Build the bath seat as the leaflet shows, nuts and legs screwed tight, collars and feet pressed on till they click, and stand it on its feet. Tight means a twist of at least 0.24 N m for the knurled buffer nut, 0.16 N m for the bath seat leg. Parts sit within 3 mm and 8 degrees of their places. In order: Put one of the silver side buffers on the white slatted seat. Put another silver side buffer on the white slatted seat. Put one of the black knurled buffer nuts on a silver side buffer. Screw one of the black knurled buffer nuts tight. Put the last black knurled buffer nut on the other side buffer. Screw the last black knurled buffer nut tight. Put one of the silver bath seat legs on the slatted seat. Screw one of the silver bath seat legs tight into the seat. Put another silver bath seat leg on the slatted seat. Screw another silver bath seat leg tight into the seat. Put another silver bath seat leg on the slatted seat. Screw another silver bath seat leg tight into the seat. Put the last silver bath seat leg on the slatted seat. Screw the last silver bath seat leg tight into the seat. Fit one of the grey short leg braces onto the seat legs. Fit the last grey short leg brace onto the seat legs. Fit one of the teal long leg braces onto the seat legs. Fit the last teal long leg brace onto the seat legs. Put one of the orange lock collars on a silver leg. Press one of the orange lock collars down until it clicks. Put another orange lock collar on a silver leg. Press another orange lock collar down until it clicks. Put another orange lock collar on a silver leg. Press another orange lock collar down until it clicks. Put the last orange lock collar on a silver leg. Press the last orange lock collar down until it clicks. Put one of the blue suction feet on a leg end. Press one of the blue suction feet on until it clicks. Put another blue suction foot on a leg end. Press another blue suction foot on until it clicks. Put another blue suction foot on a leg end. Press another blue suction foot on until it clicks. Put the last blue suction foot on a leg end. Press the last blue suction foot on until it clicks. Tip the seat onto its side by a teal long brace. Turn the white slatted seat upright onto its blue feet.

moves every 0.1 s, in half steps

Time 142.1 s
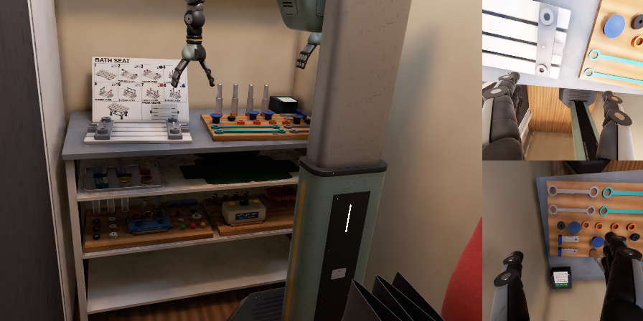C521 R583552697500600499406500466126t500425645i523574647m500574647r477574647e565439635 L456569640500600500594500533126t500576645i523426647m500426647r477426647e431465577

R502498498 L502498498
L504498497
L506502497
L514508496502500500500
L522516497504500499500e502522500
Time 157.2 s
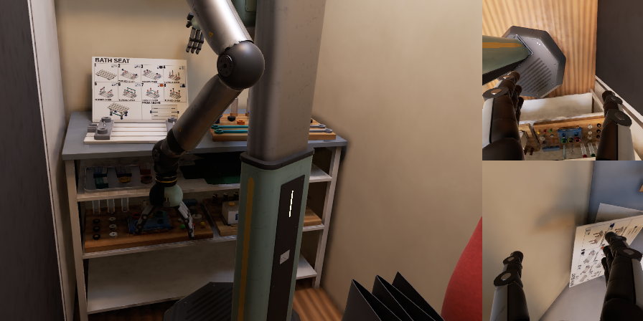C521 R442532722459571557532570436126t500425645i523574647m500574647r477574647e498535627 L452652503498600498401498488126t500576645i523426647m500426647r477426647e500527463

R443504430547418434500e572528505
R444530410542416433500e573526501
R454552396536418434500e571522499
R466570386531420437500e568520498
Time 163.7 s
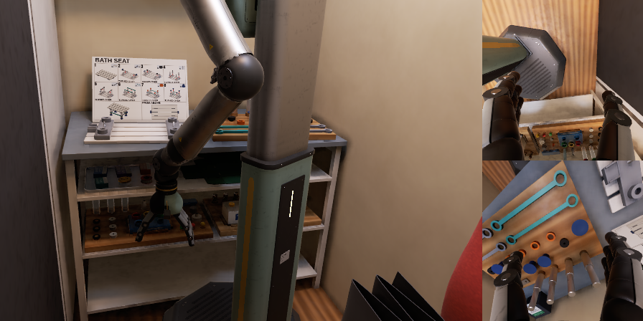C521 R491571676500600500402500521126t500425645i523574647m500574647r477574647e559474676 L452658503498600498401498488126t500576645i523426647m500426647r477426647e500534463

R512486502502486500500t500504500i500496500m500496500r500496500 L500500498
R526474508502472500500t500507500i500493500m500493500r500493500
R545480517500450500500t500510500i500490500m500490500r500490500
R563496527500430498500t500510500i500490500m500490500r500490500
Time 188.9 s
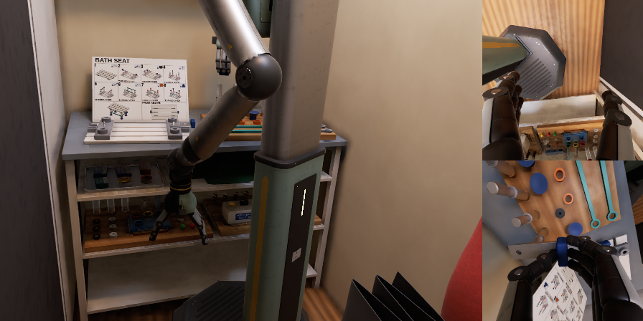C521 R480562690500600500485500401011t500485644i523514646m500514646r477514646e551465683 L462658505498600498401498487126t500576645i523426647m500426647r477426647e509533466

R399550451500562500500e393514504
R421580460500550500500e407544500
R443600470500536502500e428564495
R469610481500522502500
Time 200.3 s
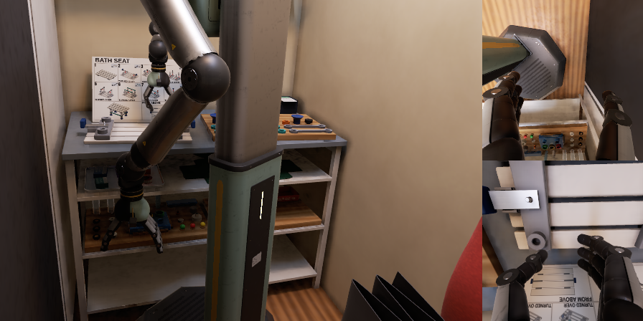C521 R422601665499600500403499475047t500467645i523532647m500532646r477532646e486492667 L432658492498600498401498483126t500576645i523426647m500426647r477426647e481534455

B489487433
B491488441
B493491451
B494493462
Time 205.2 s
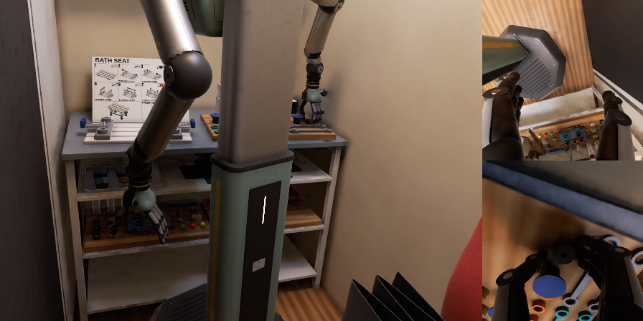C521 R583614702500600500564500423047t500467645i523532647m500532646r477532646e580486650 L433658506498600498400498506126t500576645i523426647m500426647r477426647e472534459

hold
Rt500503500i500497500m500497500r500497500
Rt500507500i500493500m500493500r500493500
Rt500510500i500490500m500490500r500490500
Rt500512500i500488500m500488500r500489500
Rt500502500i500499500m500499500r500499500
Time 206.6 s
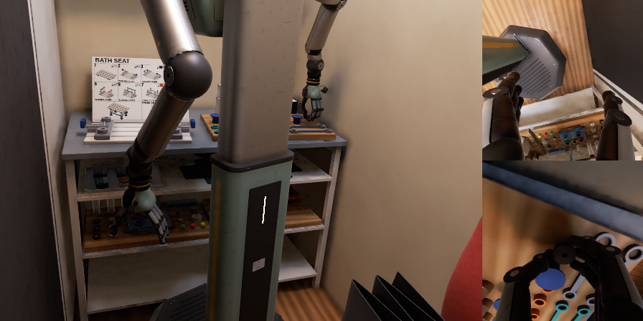C521 R583610702500600500564500423029t500479644i523518645m500525647r477518645e583483648 L433658506498600498400498506126t500576645i523426647m500426647r477426647e472534459

hold
R500496498i500499500
hold
hold
R493474495500498500500
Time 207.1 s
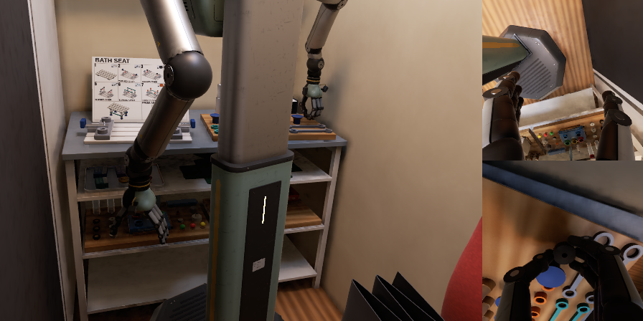C521 R583609702500600500564500423029t500479644i523516645m500525647r477517645e583482648 L433658506498600498400498506126t500576645i523426647m500426647r477426647e472534459

R483452493500494498500
R455440483500484498500
R423440473498472500500
R396452466498462500500
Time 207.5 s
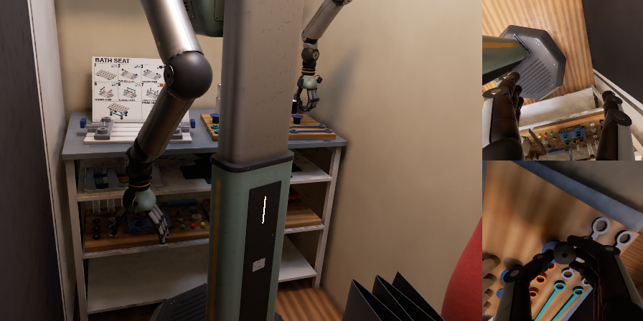C521 R573598699500600500573500431029t500479644i523516645m500525647r477517645e589477644 L433658506498600498400498506126t500576645i523426647m500426647r477426647e472534459

R381470462498456500500
R377486462498454500500
R371494461500452500500
R377498460500454500500
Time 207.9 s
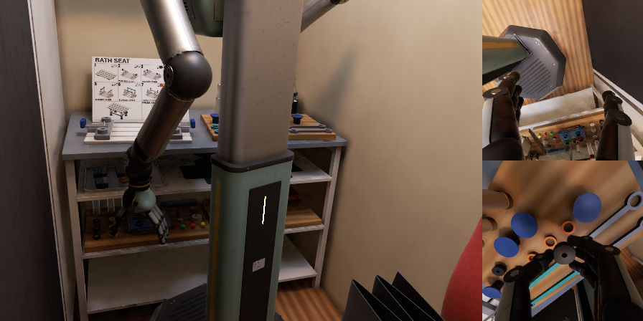C521 R547593690501600500592499461029t500479644i523516645m500525647r477517645e586477646 L433658506498600498400498506126t500576645i523426647m500426647r477426647e472534459

R374496459498454500500e448502542
R374496459498454500500
R375496461500454502500
R378498458500456502500
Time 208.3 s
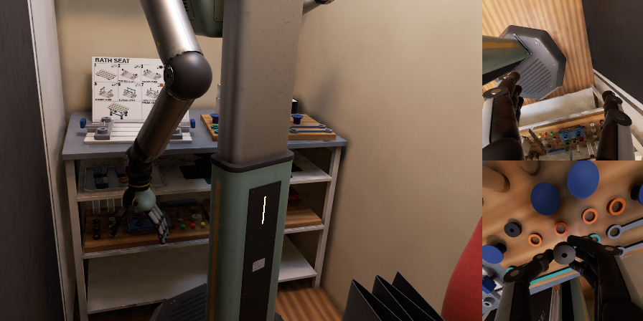C521 R519593681500600500600500495029t500479644i523516645m500525647r477517645e573478655 L433658506498600498400498506126t500576645i523426647m500426647r477426647e472534459

R372496459498454500500
R372500459498454500500e401510542
R374504459500454500500e394506537
R389512462500458500500
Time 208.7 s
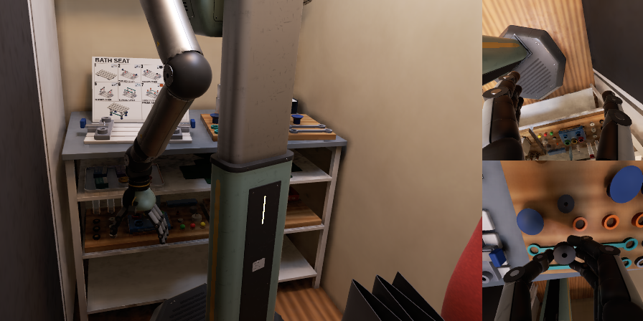C521 R492594672500600499595500530029t500479644i523516645m500525647r477517645e552480664 L433658507498600498400498506126t500576645i523426647m500426647r477426647e472534459

R404518466500464502500
R431526474500474502500
R465528485500486500500
R485518494
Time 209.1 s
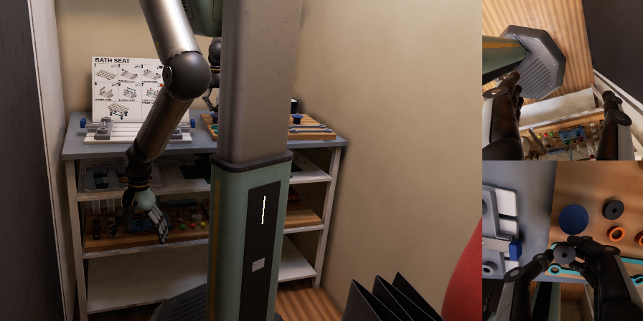C521 R476599667501600499587500549029t500479644i523516645m500525647r477517645e536484666 L432658506498600498400498506126t500576645i523426647m500426647r477426647e472534459

hold
hold
R502498498
B500500501
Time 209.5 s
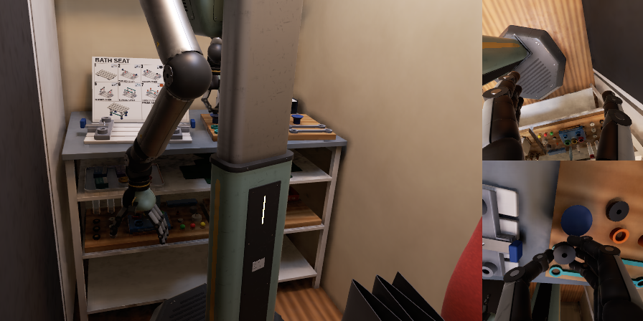C521 R476600667500600499587500549029t500479644i523516645m500525647r477517645e536485666 L433658506498600498400498506126t500576645i523426647m500426647r477426647e472534459

B502503509
B504508525
B507514542
B509518554
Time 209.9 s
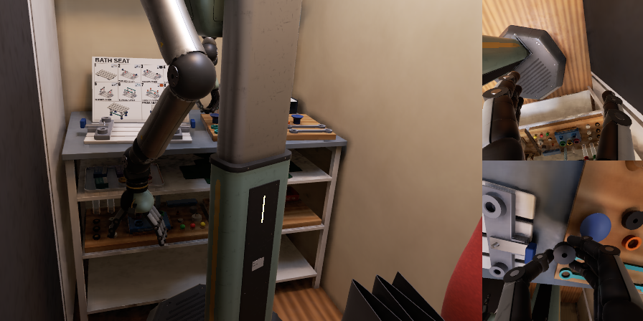C521 R463600665500600499584501555029t500479644i523516645m500525647r477517645e522485668 L432658502498600498400498499126t500576645i523426647m500426647r477426647e474534457

B510520562
Rm500487496 B510521565
R504496497502500500500 B510521564
B509518555
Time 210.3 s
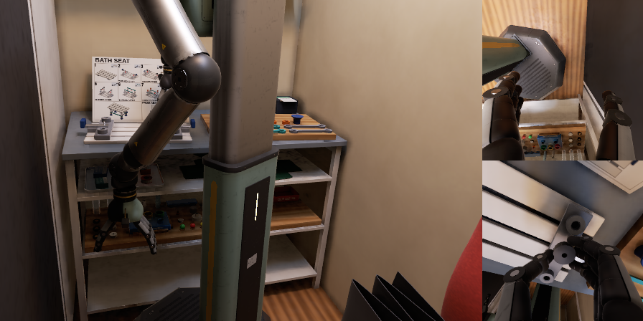C521 R427600653501600500571500570028t500479644i523516645m500525647r477517645e485485669 L428658487499600498402498479126t500576645i523426647m500426647r477426647e479534452

R504498497 B507513541
B504508526
B501502509
hold
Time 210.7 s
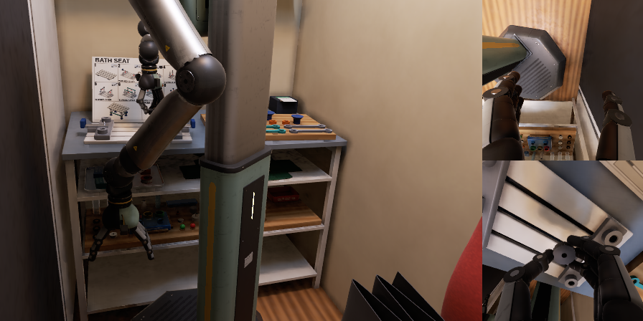C521 R412600646501600500565499576028t500479644i523516645m500525647r477517645e469485667 L427658481499600498404499471126t500576645i523426647m500426647r477426647e481534450

hold
hold
hold
hold
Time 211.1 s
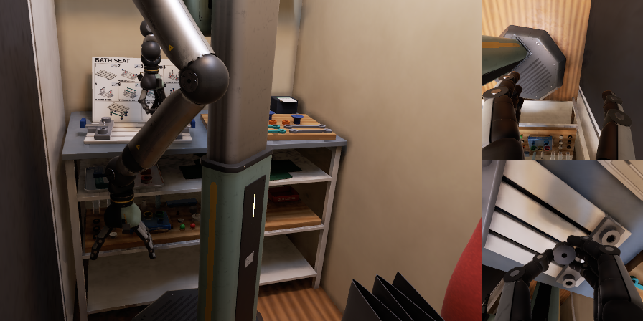C521 R414600647501600500565500576028t500479644i523516645m500525647r477517645e470485667 L428658481499600498404498471126t500576645i523426647m500426647r477426647e481534450

hold
hold
hold
R487482494500494500500
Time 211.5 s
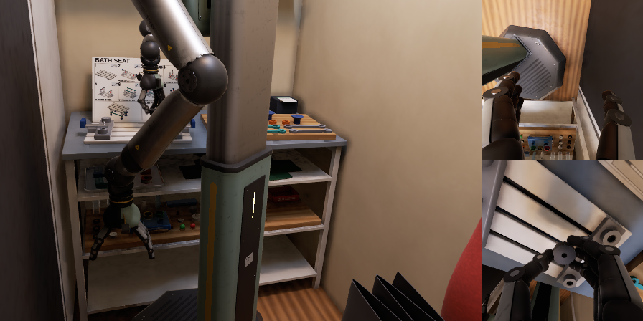C521 R413600647501600500565500576028t500479644i523516645m500525647r477517645e469485667 L428658481499600498404498471126t500576645i523426647m500426647r477426647e481534450

R466470487500484500500
R434476476500470502500
R408494466500458500500
R386510459500448500500
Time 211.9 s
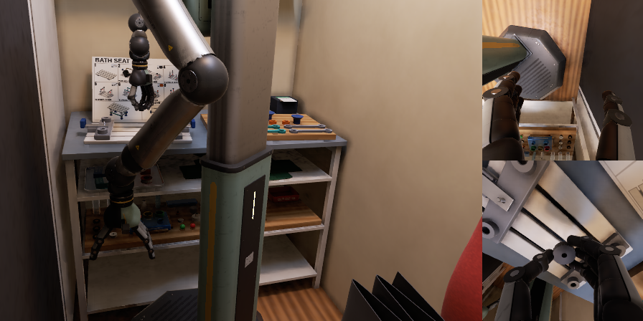C521 R400596642500600500548500588028t500479644i523516645m500525647r477517645e458483663 L428658481499600498404498471126t500576645i523426647m500426647r477426647e481534450

R380520458500444500500
R389524460502448500500
R403522464502456502500
R427516473500466502500
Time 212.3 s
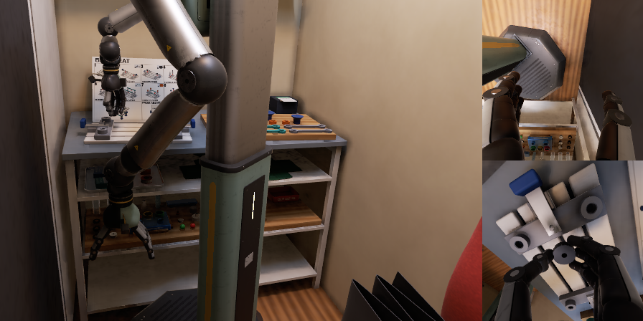C521 R376602634500600500512500599028t500479644i523516645m500525647r477517645e435487647 L427658481499600498404498471126t500576645i523426647m500426647r477426647e481534450

R453510483500476502500
R478504491500488502500
hold
R502500502
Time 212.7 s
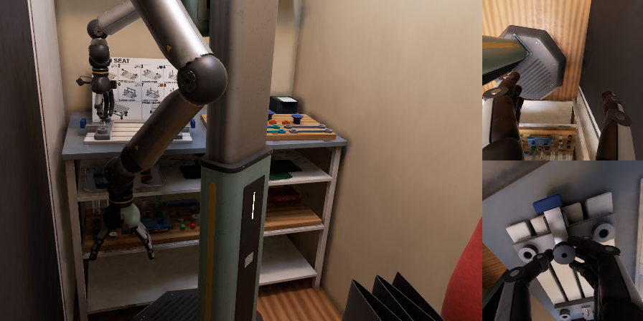C521 R369603631500600500501500600028t500479644i523516645m500525647r477517645e430488641 L427658481499600498404498471126t500576645i523426647m500426647r477426647e481534450

hold
hold
R502502498
R504506497
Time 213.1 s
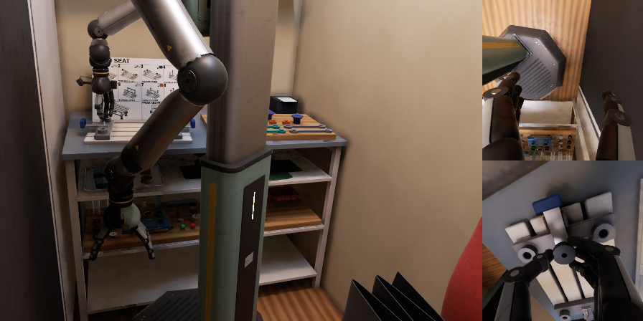C521 R369604631500600500501500600028t500479644i523516645m500525647r477517645e430489641 L427658481499600498404498471126t500576645i523426647m500426647r477426647e481534450

R506510499
R506510499
R504510499
R502508498
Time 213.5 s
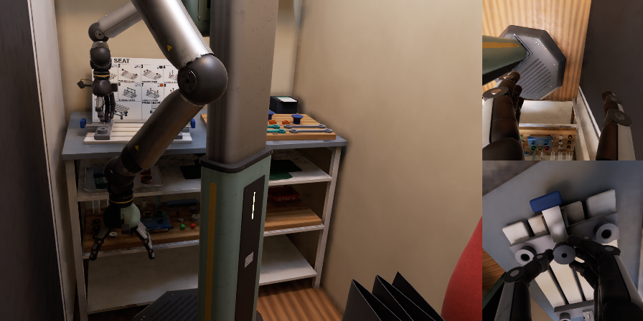C521 R370606631500600500501500600028t500479644i523516645m500525647r477517645e430490641 L427658481499600498404498471126t500576645i523426647m500426647r477426647e481534450

R502510498
R502510498
R502510500
R502508500
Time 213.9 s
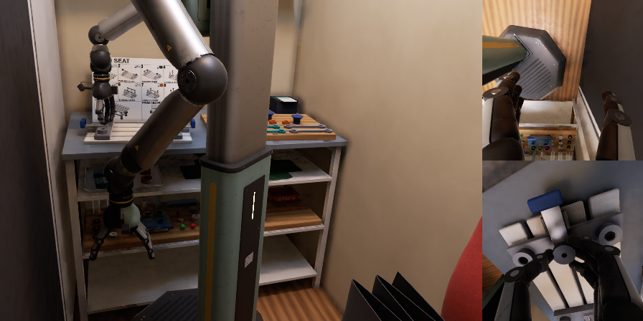C521 R370609631500600500501500600028t500478644i523516645m500524646r477517645e429492640 L427658481499600498404498471126t500576645i523426647m500426647r477426647e481534450

R502508500
R502498500
hold
hold
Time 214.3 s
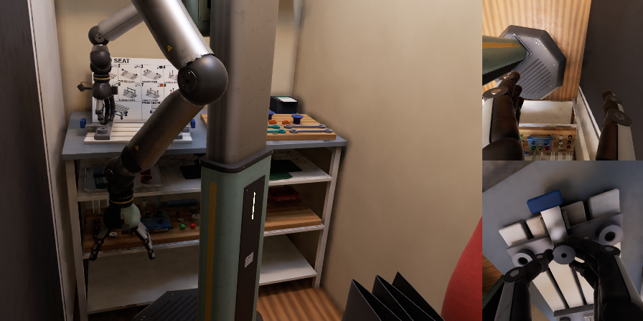C521 R370609631500600500501500600028t500478644i523516645m500524646r477517645e429492639 L427658481499600498404498471126t500576645i523426647m500426647r477426647e481534450

hold
hold
hold
R502498500500548500500
R500498500500596500500
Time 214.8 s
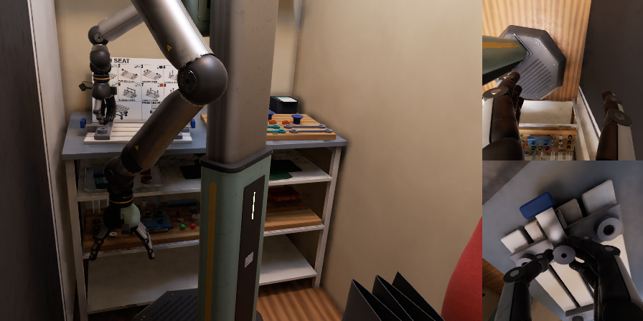C521 R370609631500600500525500597028t500478644i523516645m500524646r477517645e430493640 L427658481499600498404498471126t500576645i523426647m500426647r477426647e481534450

R500500500500610500500
R502500500500612502500
R502500502500612502500
R502500502500614500500
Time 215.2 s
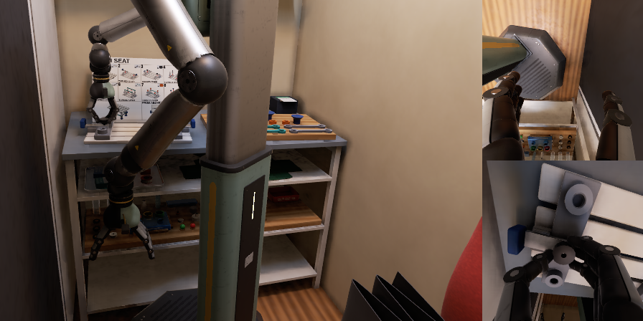C521 R369609632500600500589500545028t500478644i523516645m500524646r477517645e433499640 L427658481499600498404498471126t500576645i523426647m500426647r477426647e481534450

R502500502500612500500
R502500502500614502500
R503500504502612502500
R505500503502612500500
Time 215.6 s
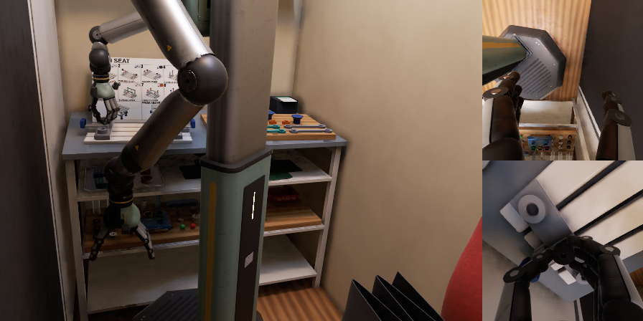C521 R369609632500600501592500461028t500478644i523516645m500524646r477517645e435505639 L427658481499600498404498471126t500576645i523426647m500426647r477426647e481534450

R505500503500612500500
R507500503500614502500
R506500501500612502500
R506500501500612502500
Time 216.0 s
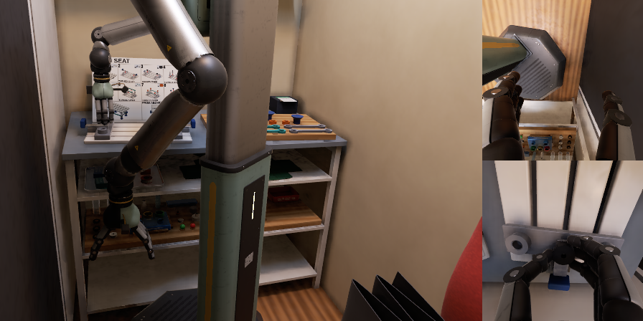C521 R369609633500600500530500405028t500478644i523516645m500524646r477517645e437510638 L427658481499600498404498471126t500576645i523426647m500426647r477426647e481534450

R508500501502612500500
R508500501502612500500
R506500497500612502500
R506502497500614502500
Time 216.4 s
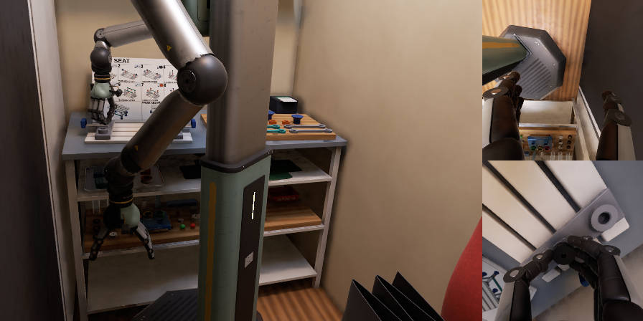C521 R370609633500600500448500415028t500478644i523516645m500524646r477517645e440515637 L427658481499600498404498471126t500576645i523426647m500426647r477426647e481534450

R508502497500612500500
R507500495502612500500
R505500495502612500500
R503502493500612502500
